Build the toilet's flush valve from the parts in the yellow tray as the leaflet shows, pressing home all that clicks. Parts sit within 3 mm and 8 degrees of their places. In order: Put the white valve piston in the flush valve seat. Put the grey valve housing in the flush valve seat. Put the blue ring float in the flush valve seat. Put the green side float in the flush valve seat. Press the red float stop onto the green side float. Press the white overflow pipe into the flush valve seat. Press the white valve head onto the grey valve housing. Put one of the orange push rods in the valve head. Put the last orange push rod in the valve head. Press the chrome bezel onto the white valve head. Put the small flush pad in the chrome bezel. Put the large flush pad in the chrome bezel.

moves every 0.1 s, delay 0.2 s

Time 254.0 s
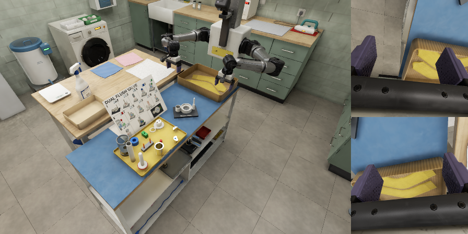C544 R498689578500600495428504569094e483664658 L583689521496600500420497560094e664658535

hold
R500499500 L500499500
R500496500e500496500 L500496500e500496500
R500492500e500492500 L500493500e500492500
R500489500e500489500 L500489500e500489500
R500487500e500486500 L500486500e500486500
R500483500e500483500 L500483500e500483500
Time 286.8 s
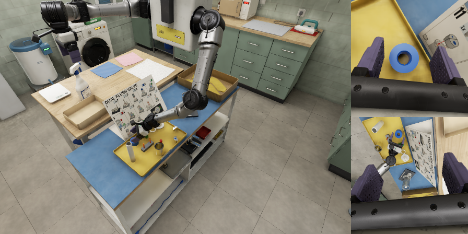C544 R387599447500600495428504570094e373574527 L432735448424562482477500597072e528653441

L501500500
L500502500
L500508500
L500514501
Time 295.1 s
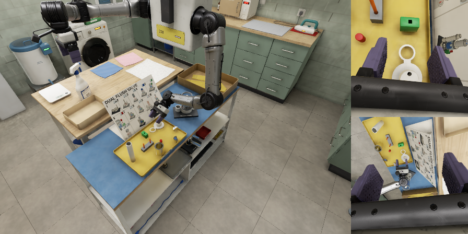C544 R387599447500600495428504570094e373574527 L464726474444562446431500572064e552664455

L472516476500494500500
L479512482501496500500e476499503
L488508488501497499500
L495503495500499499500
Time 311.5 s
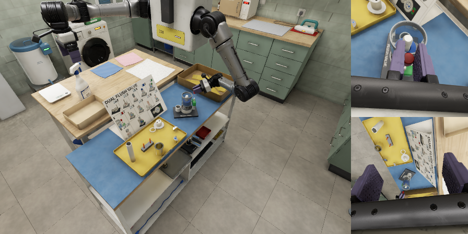C544 R387599447500600495428504570094e373574527 L534703527410543490489500599017e596650459

hold
hold
hold
L500504500
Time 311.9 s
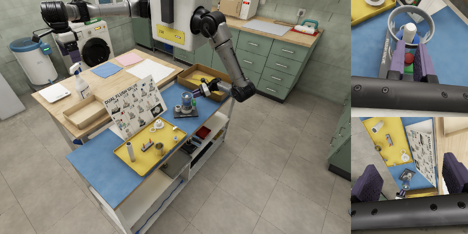C544 R387599447500600495428504569094e373574527 L534710527411544490489500599017e594653461

L500508500
L500509500500501500500
L500509500
L500510500
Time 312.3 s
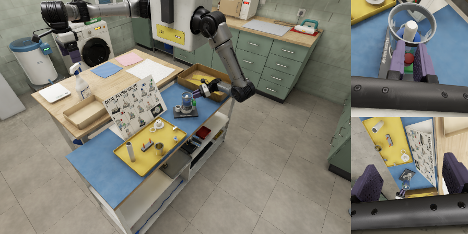C544 R387599447500600495428504569094e373574527 L534712527411544490489500599017e594653461

L500510500
hold
hold
hold
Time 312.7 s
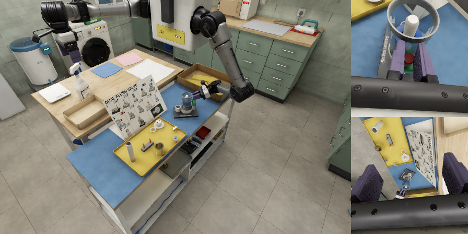C544 R387599447500600495428504569094e373574527 L534715527410543491490500599017e593654462

hold
L500504500
L500502500
L500500500
L500498500
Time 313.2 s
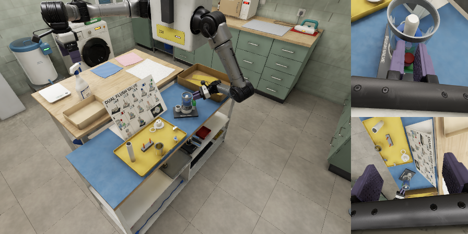C544 R387599447500600495428504569094e373574527 L534715527410543491490500599017e593654462

hold
hold
L500499500
L500500500500500500511
hold
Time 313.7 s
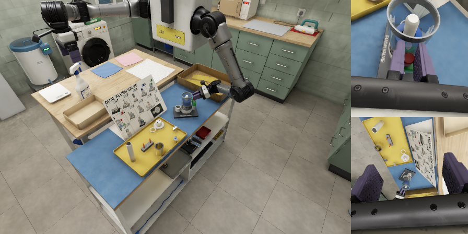C544 R387599447500600495428504570094e373574527 L534715527411544491490500599017e593654462

hold
hold
hold
hold
L500499499
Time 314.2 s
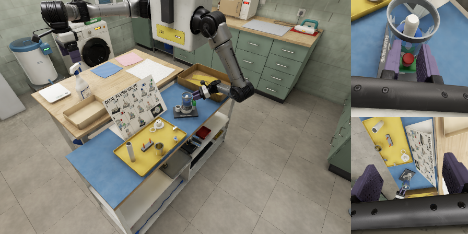C544 R387599447500600495428504569094e373574527 L534715527411544491490500599028e593654462

L500488499
L498476498e505493491
L493466492501499500500e507489486
L486461483501497500503e508485482
L477468473500496499500e503486479
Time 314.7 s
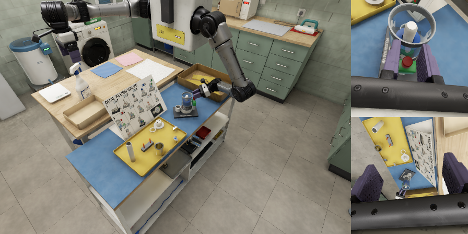C544 R387599447500600495428504569094e373574527 L534709526411544491490500599028e594652460

L468481465500496498505e497489478
L463492460501495499500e492492479
L463498458501494499500e488493480
L464501459501494498500e486495481
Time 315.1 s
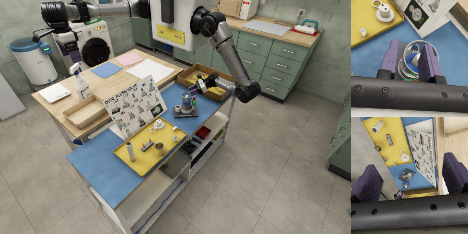C544 R387599447500600495428504569094e373575527 L525697515412546487485500599033e596646451

L464501459501495498504e485496482
L464501459500495498500e484496482
L464501458500494497500e482496483
L463501459501494497500e481496483
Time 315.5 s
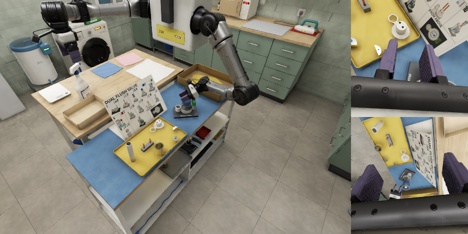C544 R387599447500600495428504570094e373574527 L509696497415549480477498597037e590644443

L464501459501495498503e480496484
L464501459501495498500e479496484
L464501459501495498500e478496485
L464501459500494498500e477496486
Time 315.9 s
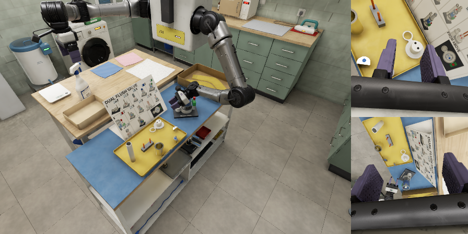C544 R387599447500600495428504570094e373574527 L493697479419552474469498595040e582642435

L464501459500494498504e475496486
L464501460501495497500
L464501459501495497500
L464501459501494498500
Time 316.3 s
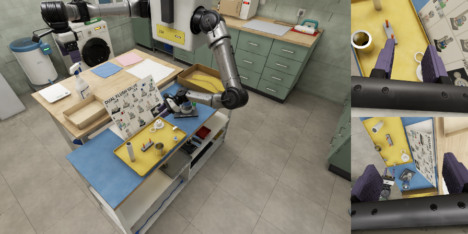C544 R387599447500600495428504569094e373574527 L477697460423555468461499592044e572640429

L464501459501494498504
L464501460501495497500
L464500459500495497500
L464500459500494498500
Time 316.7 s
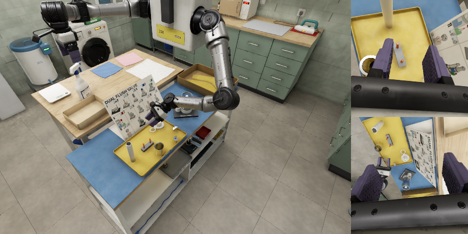C544 R387599447500600495428504569094e373574527 L461698442428558462453498588048e560638424

L465501460501495498504
L466501461501495498500e466490494
L468502463501495498500e467491496
L477508474501496498500
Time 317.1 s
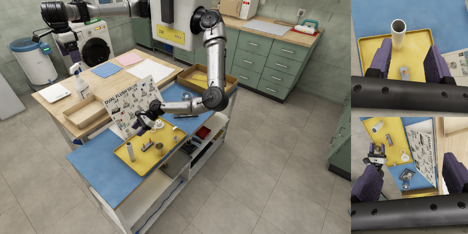C544 R387599447500600495428504569094e373574527 L445698424433561458446499584052e547636421

L488513486
L496510494
hold
L500500500
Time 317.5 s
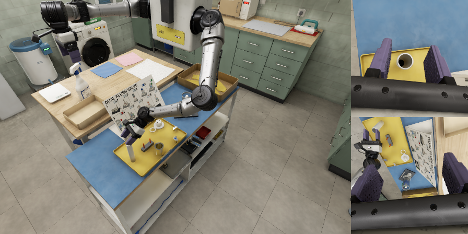C544 R387599447500600495428504569094e373574527 L435702412437563455442500581052e535634420

hold
hold
hold
L500508500
L500517500
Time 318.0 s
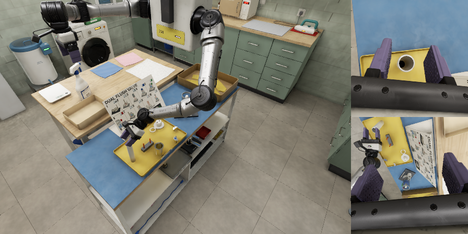C544 R387599447500600495428504569094e373574527 L435702412437563455442500581052e535635421

L500522501
L500522501
L500517501
L501512500
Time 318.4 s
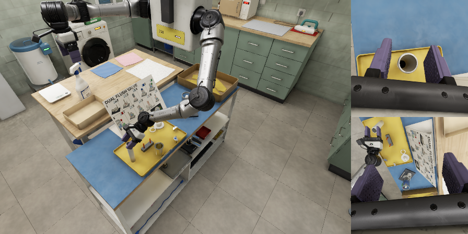C544 R387599447500600495428504570094e373574527 L435710412437563455442500581052e533638423

hold
L500501500
hold
L500500500500500500460
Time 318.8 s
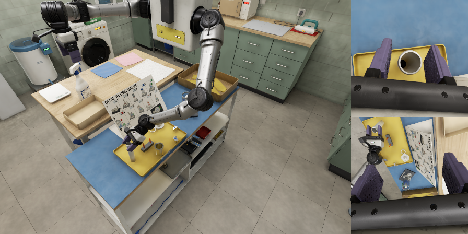C544 R387599447500600495428504569094e373574527 L435714412437563455442500581052e532641426

L500500500500500500460
L500500500500500500460
hold
L500500500500500500460
L500500500500500500463
hold
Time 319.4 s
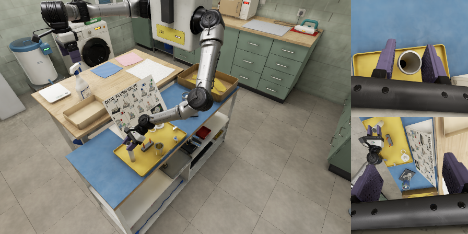C544 R387599447500600495428504569094e373574527 L435714412437563455442500581037e532641426

hold
L500496500
L500488501
L502476503500501500500
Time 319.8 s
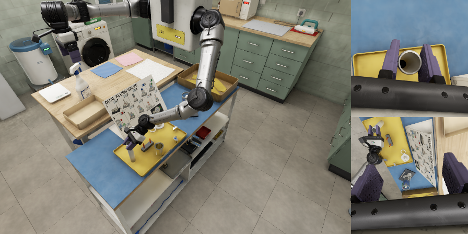C544 R387599447500600495428504569094e373574527 L435714412437563455442500581030e532641426

L505465509500503500500
L512464518500506500500
L519471530500509500500
L524481540500511500500
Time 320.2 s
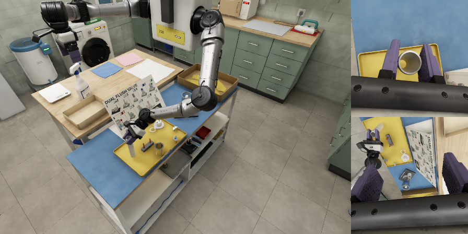C544 R387599447500600495428504569094e373574527 L436702415435563457444500583030e536636422

L526491545500513500500
L527497546500514500500
L528500547500514500500
L528500547500514500500
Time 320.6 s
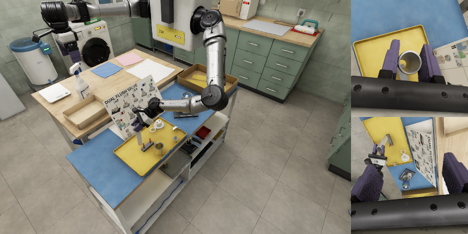C544 R387599447500600495428504569094e373574527 L447695432429563468459500591030e547632418

L527500546500514500500
L528500546501514500500
L528499546501514500500
L528499546500514500500
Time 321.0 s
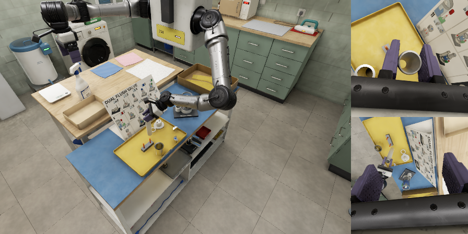C544 R387599447500600495428504569094e373574527 L459695453424563484479501598030e556633419

L528499546500514501500e510503504
L528499546500514500500e509504504
L528499546500514500500e508506506
L528500546501514500500
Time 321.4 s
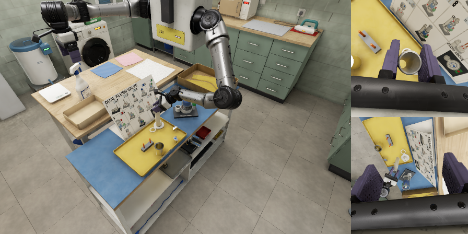C544 R387599447500600495428504570094e373574527 L471694473422563500500500600030e562634421

L528500546501514500500
L529499546500514500500
L529499546500514500500
L529499546500514500500
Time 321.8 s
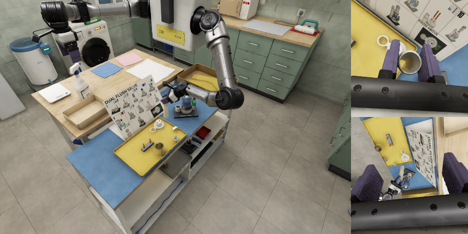C544 R387599447500600495428504569094e373574527 L483694494424563517521500598030e565637424

L529499546500514500500
L528499545500513500500
L526501542500513500500
L520506532501510500500
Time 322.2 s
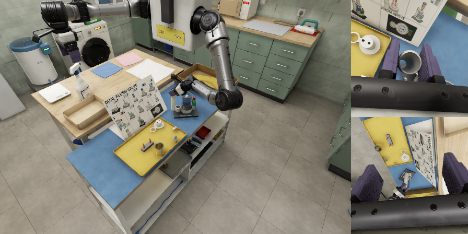C544 R387599447500600495428504569094e373574527 L496693514429563532541500591030e566643429

L511512517501505499500
L505512506500502499500
hold
L500502500
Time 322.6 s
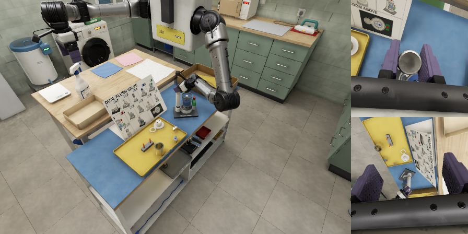C544 R387599447500600495428504569094e373574527 L503697526434563540552500586030e565648434

hold
hold
L500502500
L500506500
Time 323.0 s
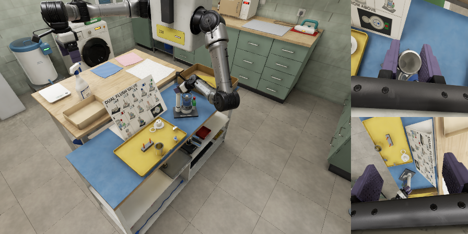C544 R387599447500600495428504569094e373574527 L503698526434563541552500585030e565648434

L500508500
L500510500
L500512500
L500515500
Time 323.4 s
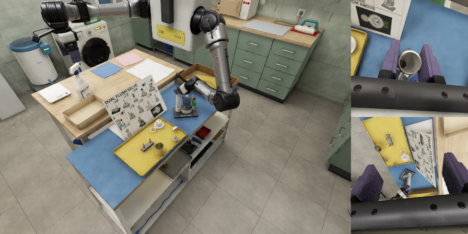C544 R387599447500600495428504569094e373574527 L503701526434563541552500585030e566649435

L500513500
L500509500
L500508500
L500509499
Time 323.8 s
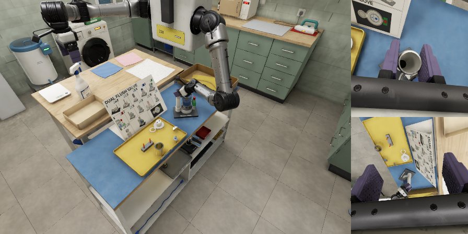C544 R387599447500600495428504569094e373574527 L503706526434563541552500585030e566650437

L500510499500500500500
hold
hold
L500506500e496501500
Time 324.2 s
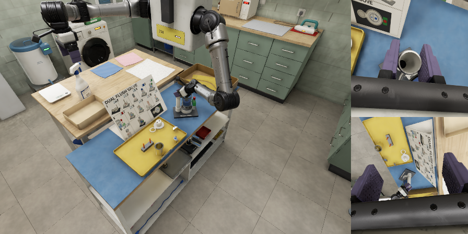C544 R387599447500600495428504569094e373574527 L503707526434563541552500585031e566650437

L500503500
L500500500
L500497500
hold
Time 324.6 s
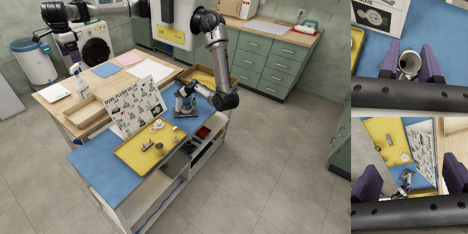C544 R387599447500600495428504570094e373574527 L503707526434563541552500585030e565650437

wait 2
L500498500
L500499500500500500512
hold
L500500500
hold
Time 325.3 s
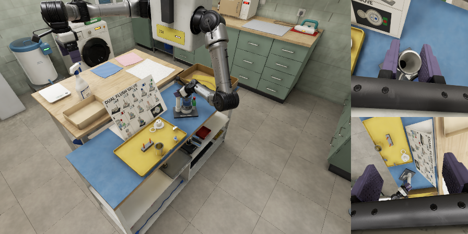C544 R387599447500600495428504569094e373574527 L503707526434563541552500585030e565650437

hold
hold
L500499499
L500488499
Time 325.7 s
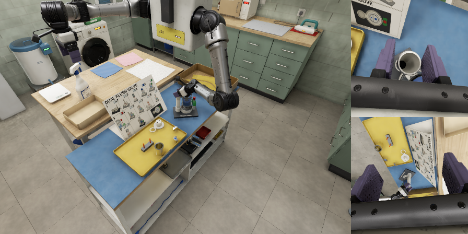C544 R387599447500600495428504569094e373574527 L503706526433562541552500585042e565650437

L499476498
L493467492500496500500
L484466484500492500506
L475485474500487500500
